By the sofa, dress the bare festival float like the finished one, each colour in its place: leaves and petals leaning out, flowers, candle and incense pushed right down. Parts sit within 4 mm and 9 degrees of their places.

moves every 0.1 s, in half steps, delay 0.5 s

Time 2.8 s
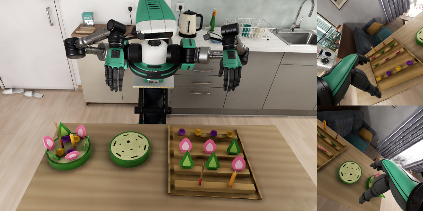C537 R467622458500600501501501400096t515488623i521606624m504606625r487607622l472604602e402613522 L581623468500600501498499600096t515512623i521394624m504394625r487393622l472396602e623625545

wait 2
Li501500500r500511501l500502501
Li502500500m501500500r500542494l502524507
Lm502500500r502564467l506554496
Li502500500r503553448l507562468
Lr502525452l504540454
Ll502514464
hold
Lr500500498l501500497
R501492502 L499492503r500500499l501500498
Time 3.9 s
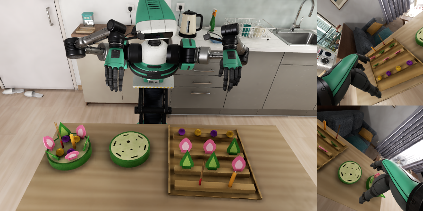C537 R467622458500600501501501400096t515488623i521606624m504606625r487607622l472604602e402613522 L581623468500600501498499600096t515512623i523394624m505394625r488448605l476435606e623625545

R500476504e504492498 L500476504l501500498e495498489
R501456506498500501500e508480498 L500456504498500501500e489492481
R500446504e511470499 L500448504l500500498e485484478
R499456503e508470503 L500456504e487480486
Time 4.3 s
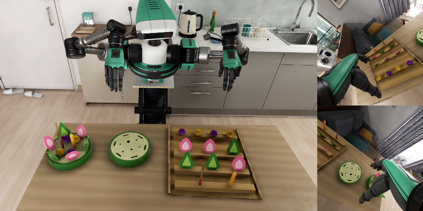C537 R467622458500600501501501400096t515488623i521606624m504606625r487607622l472604602e402613522 L581623468500600501498499600096t515512623i524395624m506394625r490460567l478462564e623625545

R500462500e504470505 L500464500e489476492
R499464498e503466507 L499466498l500499499e488474494
R499460498e503462507 L499460498e487472491
R501462497e505464506 L501462497e484474490
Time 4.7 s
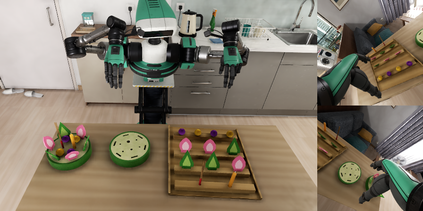C537 R467615459500600500501500400096t515488623i521606624m504606625r487607622l472604602e404609522 L581617468499600500498500600096t515512623i524395624m506394625r490460566l479462562e621623542

R501470497e503466507 L500470496e486478494
R500486496502500499500e501476506 L500484496502500499500e488490493
Re498494505 L501498497e489504490
L499506498e495508494
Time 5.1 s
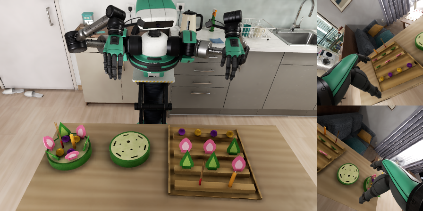C537 R467607459500600500501500400096t515488623i521606624m504606625r487607622l472604602e405601523 L581608469499600500498500600096t515512623i524395624m506394625r490460566l478461560e619618540

R501498497
hold
hold
B502500500
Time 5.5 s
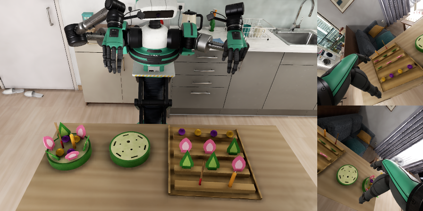C537 R467602459500600501501501400096t515488623i521606624m504606625r487607622l472604602e406596524 L581603468500600501498499600096t515512623i524395624m506394625r490460566l478461560e616616538

B508500500
B517500500
B525500500
B530500500
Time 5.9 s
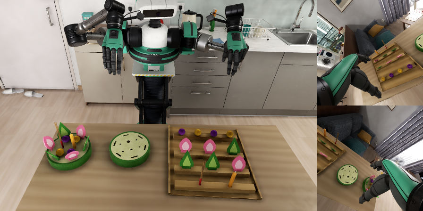C537 R467602458500600501501501400096t515488623i521606624m504606625r487607622l472604602e406596524 L581604468500600501498499600096t515512623i524395624m506394625r490460566l478461560e616616538

B533499500
B532499501
L499496503 B528500501
B522500500
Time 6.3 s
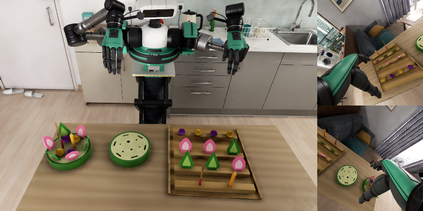C537 R467601455500600500501500400096t515488623i521606624m504606625r487607622l472604602e406596518 L581603465500600500498500600096t515512623i524395624m506394625r490460566l478461560e616616532

B514500500
hold
hold
hold
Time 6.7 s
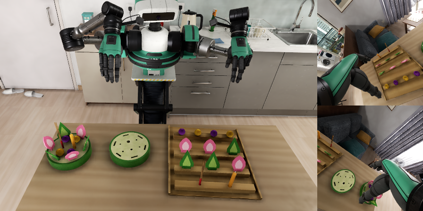C537 R468602440500600501502501400096t515488623i521606624m504606625r487607622l472604602e406596504 L581604449500600501498499600096t515512623i524395624m506394625r490460566l478461560e616616519

hold
hold
hold
hold
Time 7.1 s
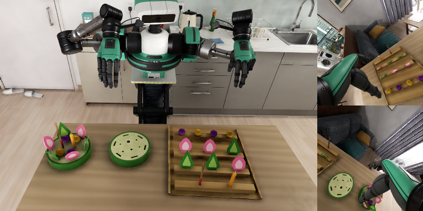C537 R468602434500600501502501400096t515488623i521606624m504606625r487607622l472604602e406596501 L582604444500600501498499600096t515512623i524395624m506394625r490460566l478461560e616616516

hold
hold
hold
R493504503 L505498502499514498500t500499500i500503501m500501500e507494510
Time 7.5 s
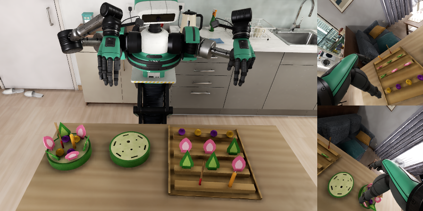C537 R468602436500600501502501400096t515488623i521606624m504606625r487607622l472604602e406596501 L582603445500600501498499600096t515512623i524395624m506394625r490460566l478461560e616616516

R482508509 L511498504500530496500t500494501i500510501m500507500e514490520
R466514517 L521498512499556494500t500489501i500515501m500512500e520496528
R450522524 L528500517497582490500t500486501i500512500m500512500
R432530533 L535508521493600490500t500487500i500510500m500512500
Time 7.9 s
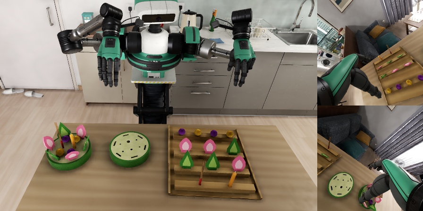C537 R468602436500600501502501400096t515488623i521606624m504606625r487607622l472604602e406596501 L582603445500600501498499600096t515512623i524395624m506394625r490460566l478461560e616616516

R417534540 L539522521491610491500t500488500i500504500m500512500
R410538543 L542552522489614490500t500494500i500505500m500510500
R408540544 L542580522488612493500t500494500i500504500m500505500
R408540544 L541604520488606494500i500504500m500503500
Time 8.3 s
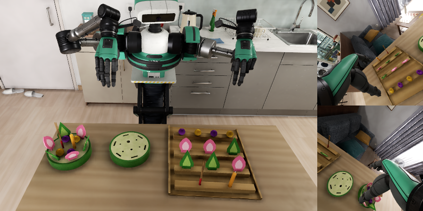C537 R463604438500600501501501400096t515488623i521606624m504606625r487607622l472604602e400599505 L585603447504600500527499596084t515504624i524407626m506402625r490460566l478461560e619615520

R407540543 L537616518489596496500t500494500i500501500m500502500r500500499l501500499e510528524
R407540543 L528620513492572497500t500499500i500501500m500501500e514520533
R408540544 L518618509496546500500i500501500e514518533
R406542545 L507618505498522501500e512526534
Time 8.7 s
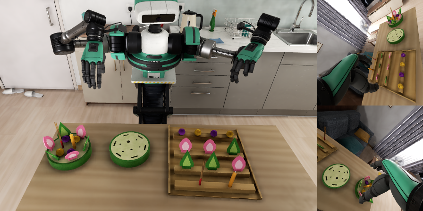C537 R445612446500600500501500400096t515488623i521606624m504606625r487607622l472604602e386606520 L593611451506599488588500548062t515492624i524414626m506416625r490460566l478461560e622621524

R405540543 L503618501r500500501l500500501e510524535
R409538542 L500618500
R415536541 L500616500
R426534536 L500614500
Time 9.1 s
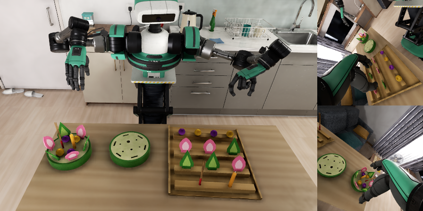C537 R426621455500600501502501400096t515488623i521606624m504606625r487607622l472604602e376612541 L600635454498598480599500490055t515487624i524417626m506418625r490460566l479461559e624626530

R439526530 L500606500
R459518520e505508533 L500580500
R474510510 L502550499
R488504503 L500522500
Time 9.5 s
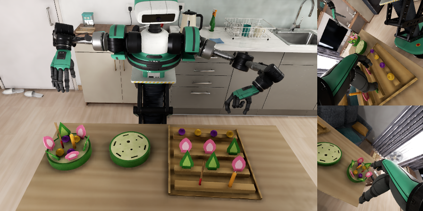C537 R406629464500600501502501400096t515488623i521606624m504606625r487607622l472604602e374614562 L600660454496598480599501484056t515489624i524417626m506418625r490460566l479461560e626631537

hold
L500498500
hold
hold
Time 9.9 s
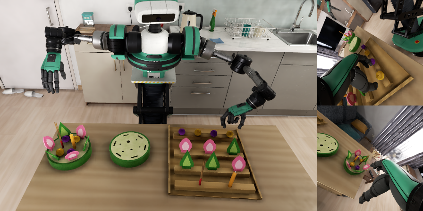C537 R395634470500600501502501400096t515488623i521606624m504606625r487607622l472604602e375615571 L600679454496598480599501484056t515489624i524418626m506418625r490460566l479461560e625635539

hold
L501514497t500495500i500505500m500505500
L504528494
L503536496t500495500i500505500m500505500
L502532499499500498500t500496500i500505500m500505500
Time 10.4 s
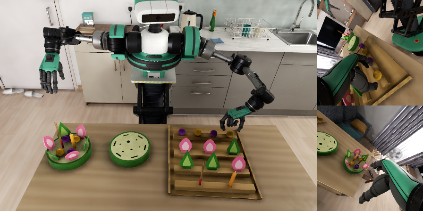C537 R394634470500600501502501400096t515488623i521606624m504606625r487607622l472604602e375615571 L600681454496598480599500484056t515489624i524418626m506418625r490460566l479461560e625635539

L500520500t500496500i500506500m500505500
L500506500t500496500i500506500m500505500
Lt500496500i500506500m501505500
Lt500496500i500506500m501505500
Lt500496500i500506500m500505500
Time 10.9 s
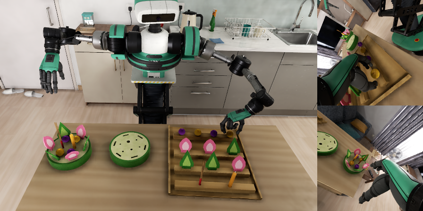C537 R394634470500600501502501400096t515488623i521606624m504606625r487607622l472604602e375615571 L601687454496598480599501484046t515484624i524423626m506423625r490460566l479461560e624638538

Lt500496500i500506500m500505500
Lt500501500i500501500m500505500
Lt500501500m500505500
Lt500496499i499504499m500501499r500500499l500500499
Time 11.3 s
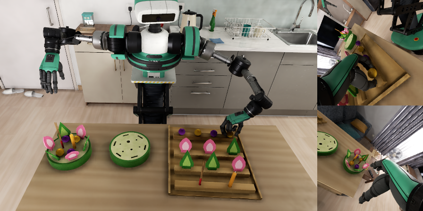C537 R394634470500600501502501400096t515488623i521606624m504606625r487607622l472604602e375615571 L601689454497598479599500484035t515479624i524430626m506429625r490460566l479461560e624638538

L502492499t500492499i499506499r500500497l500500498
L502482499t500493499l501500497
L500466500i500505499m500501499r500500497
L496454502r500500497l501499498
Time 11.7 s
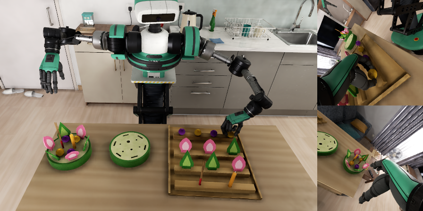C537 R394634470500600501502501400096t515488623i521606624m504606625r487607622l472604602e375615571 L600688454497598479599500484030t515479625i524433626m507434626r490460566l479461560e624638538

L484448499m500502500r500499498l500499498
L466448494t501495499r500499498
L434458487500498500500
L405470482500494500500
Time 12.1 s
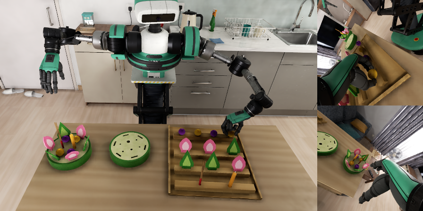C537 R394634470500600501502501400096t515488623i521606624m504606625r487607622l472604602e375615571 L601686453497598479599500484029t515477624i524433626m506434625r490460564l479461558e625637538

L385484478501494502500
L375494476501494502500t501494499l500500499
L371500476500494500500r500500499
L370498474498494501500t502493499
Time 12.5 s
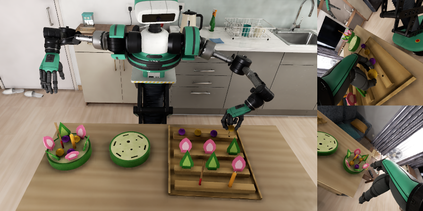C537 R394634470500600501502501400096t515488623i521606624m504606625r487607622l472604602e375615571 L596676453497598479599499484029t515477624i524434626m507434625r490459561l479460556e624636536

L371498476498494501500r500499499
L371498476498494501500r500499499l501500499e450518442
L371500476498492501500e444512440
L372500475500492500500
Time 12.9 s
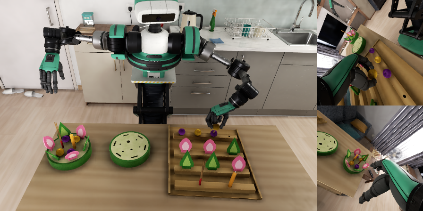C537 R394634470500600501502501400096t515488623i521606624m504606625r487607622l472604602e375615571 L571673448498598480599500489029t515478624i524434626m507434625r490459561l478460555e618641527

L372498475501494502500
L371500476499494503500
L372504475498494501500
L372510475498494501500
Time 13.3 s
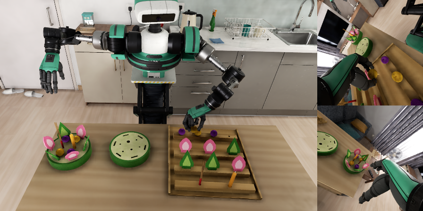C537 R394634470500600501502501400096t515488623i521606624m504606625r487607622l472604602e375615571 L544673442499598479600499493028t516477624i524434626m507434625r490458560l479460554e607646515

L380516476498494501500
L393524481498494501500
L421522485
L453516490498496501500
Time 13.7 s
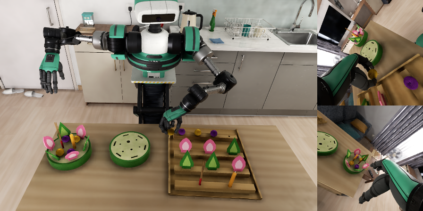C537 R394634470500600501502501400096t515488623i521606624m504606625r487607622l472604602e375615571 L517673437500598480600500498028t516477624i524434626m507434625r490458559l479460554e591647502

L481510493
hold
hold
hold
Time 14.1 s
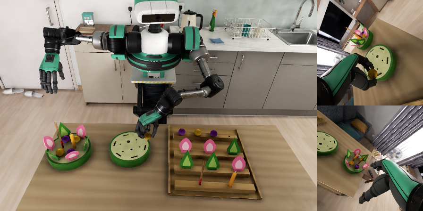C537 R394634470500600501502501400096t515488623i521606624m504606625r487607622l472604602e375615571 L493677433501598480600500502028t516477624i524434626m507434625r490458559l479460554e574647496

L502502499
L503504496
L505506496
L505506496
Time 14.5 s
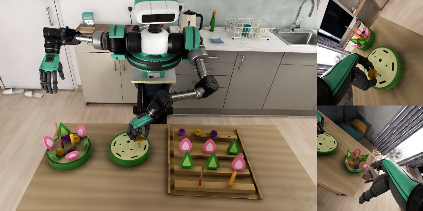C537 R394634470500600501502501400096t515488623i521606624m504606625r487607622l472604602e375615571 L489678431501598479600500504028t516477624i524434626m507434625r490458559l479460554e571647495

L504506498
L502506499
L500504500
L500504500
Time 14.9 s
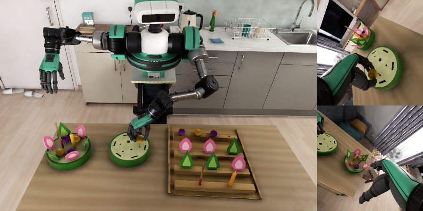C537 R394634470500600501502501400096t515488623i521606624m504606625r487607622l472604602e375615571 L489679431501598479600500504028t516477624i524434626m507434625r490458559l479460554e571648495

L501506502
L501508502
hold
hold
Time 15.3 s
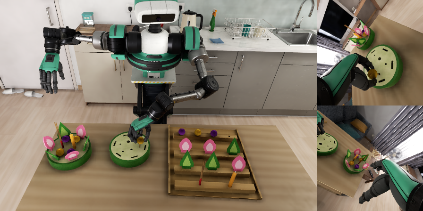C537 R394634470500600501502501400096t515488623i521606624m504606625r487607622l472604602e375615571 L490680430501598479600500504028t516477624i524434626m507434625r490458559l479460554e571648496

hold
L496510500500500496500t500497499i499503499
L494522501498500492500t500499500i500501500m500501500
L494526501497500490500t500501500i500499500m500499500
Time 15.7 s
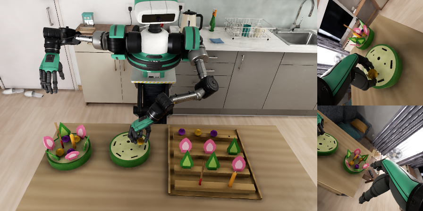C537 R394634470500600501502501400096t515488623i521606624m504606625r487607622l472604602e375615571 L490682430501598479600500504028t516477624i524434626m507434625r490458559l479460554e572649496

L496524500497500490500t500501500i500498500m500498500
L496514500t500502500i500497500m500497500
Lt500503500i500497500m500496500
Lt500502500i500495500m500495500r500501502l500500501
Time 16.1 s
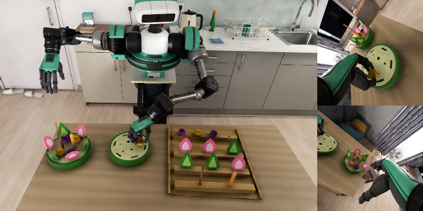C537 R394634470500600501502501400096t515488623i521606624m504606625r487607622l472604602e375615571 L489683430503598479600498504029t515478624i524434626m507434625r490458559l479460554e570649496

Lt500499500r500502503l500501502
L503498501t500499500m500497500r500501505l500502503
L501492502t500503500i499494499m500494500r500500504
L500484500t500504500l500500502e504488494
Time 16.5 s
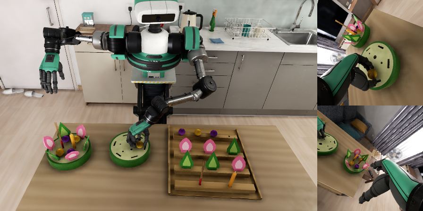C537 R394634470500600501502501400096t515488623i521606624m504606625r487607622l472604602e375615571 L488687430508597478600493504033t515480624i524431626m507432625r490458559l479460554e569649496

L500472500r500500502l501500502
L503462501i500499500
L514460506500498500500l500500502
L534464510500496500500
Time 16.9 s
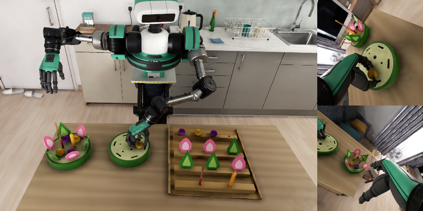C537 R394634470500600501502501400096t515488623i521606624m504606625r487607622l472604602e375615571 L489687431508597478600493504038t515480624i524427626m507427625r490460563l479461556e569649496

L568478521501492502500
L598492533501488502500
L618498538502484504500
L627500543502484504500
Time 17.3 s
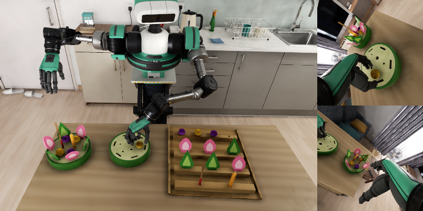C537 R394634470500600501502501400096t515488623i521606624m504606625r487607622l472604602e375615571 L489681431508597478600493504047t515484624i523422625m507423625r490460566l479462558e571646494

L630500544502484504500
L630500544502482504500e607488584
L633502545502482504500e603476593
L632506543502484504500e594468599
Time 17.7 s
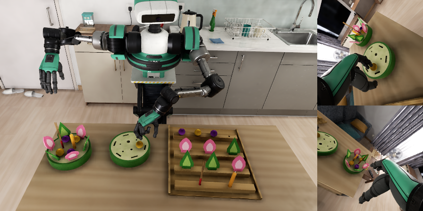C537 R394635470500600501502501400096t515488623i521606624m504606625r487607622l472604602e375615571 L504677436508597478599494511047t515484624i524422625m507422625r490460566l478461559e588648501

R501500502 L623512543502484504500
L610516538502486504500
L582516527501490502500
L552512515500494500500
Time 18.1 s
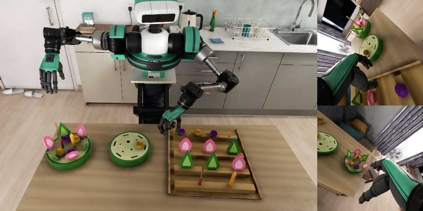C537 R394634470500600501502501400096t515488623i521606624m504606625r487607622l472604602e375615571 L531677445508597479597497523047t515484624i524422625m507422625r490460566l478461559e610647519

L523506507
L507502501502498499500
L500500500
hold
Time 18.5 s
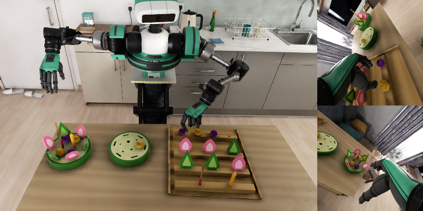C537 R394634470500600501502501400096t515488623i521606624m504606625r487607622l472604602e375615571 L556679454507598480594500533047t515484624i524422625m507422625r490460566l478461559e624638538

L500502500t500497500i500503500m500503500
L501514502t500495500i500505500m500505500
L499530503m500505500
L499536503t500495500i500505500m500505500
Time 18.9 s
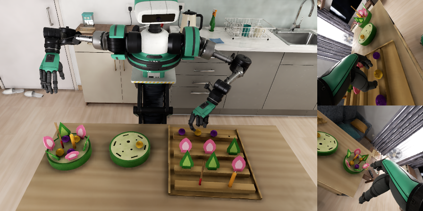C537 R394634470500600501501501400096t515488623i521606624m504606625r487607622l472604602e375615571 L560681455508598481594500535047t515484624i524422625m507422625r490460566l478461559e625637540

L501534502t500496500i500505500m500505500
L500522500t500496500i500505500m500505500
L500508500t500496500i500505500m500505500
Lt500496500i500505500m500505500
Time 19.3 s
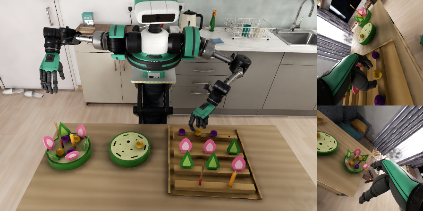C537 R394634470500600501502501400096t515488623i521606624m504606625r487607622l472604602e375615571 L560684455508598481594499535039t515480624i524426625m507427625r490460566l478461559e625637540

Lt500501500i500499500m500503500
Lt500495499i500502499m500502499r500500499l501499499
Lt500493498r500500497l501499498
L500498500t500493499i500503500l501500497
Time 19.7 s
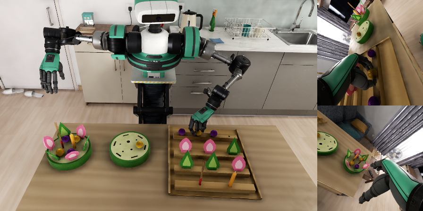C537 R394634470500600501502501400096t515488623i521606624m504606625r487607622l472604602e375615571 L560689455508598481594500535030t515477625i524431625m507432626r490460566l478461559e625639541

L500484500m500502499r500500497l500500497
L498464501t500496499m500503499r500500498
L496434500i499504499r500499498
L488412499
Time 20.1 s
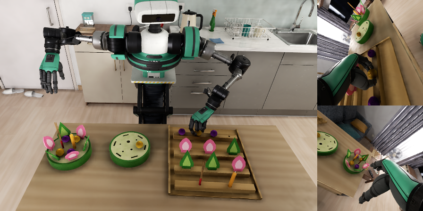C537 R394634470500600501502501400096t515488623i521606624m504606625r487607622l472604602e375615571 L560689455508598481594500535028t515476624i524432625m507433626r490460565l479461559e625639541

L465418492
L435440485t501494499l500499499
L403468478e454532422
L380488473r499500499
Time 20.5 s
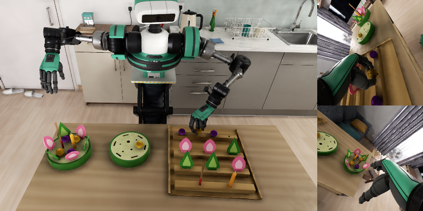C537 R394634470500600501502501400096t515488623i521606624m504606625r487607622l472604602e375615571 L560681455508598481594499535028t515476624i524432626m507433625r490460562l479461556e625637540

L368498470498498501500
L366500471t501493499
L366500471r500499499l500500499
L366500471
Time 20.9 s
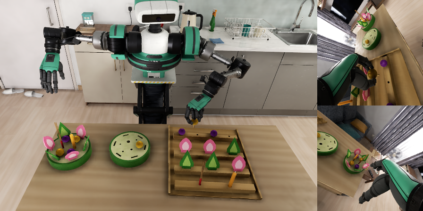C537 R394634470500600501502501400096t515488623i521606624m504606625r487607622l472604602e375615571 L548668453508598481594499535028t515476624i524433626m507434625r491459561l479460555e620640529

L366500471r500499499
L366500471
L366502471
L369506472499498503500
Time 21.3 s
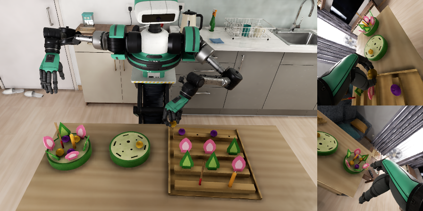C537 R394634470500600501502501400096t515488623i521606624m504606625r487607622l472604602e375615571 L520668446508598481593500536028t515476624i524432626m507434625r490459560l478460555e602647510

L376526473e395488471
L389546476
L420550481498500501500
L450540489
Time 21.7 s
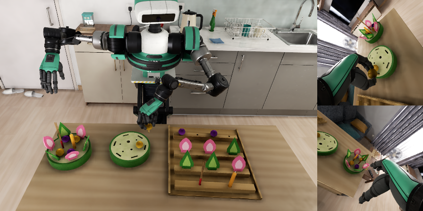C537 R394634470500600501501501400096t515488623i521606624m504606625r487607622l472604602e375615571 L492668440508598481593499536028t515476624i524432626m507434625r490458559l478460554e579647497

L479524493
L495510498
hold
hold
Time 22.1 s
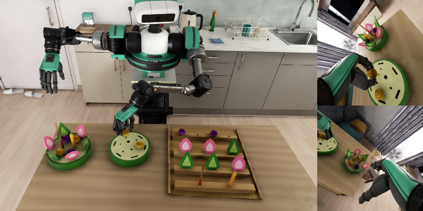C537 R394635470500600501502501400096t515488623i521606624m504606625r487607622l472604602e375615571 L469676435508598481593499537028t515475624i524432626m507434625r490458559l478460554e559645493

L500506500
L499510498
L499510498
L500508500
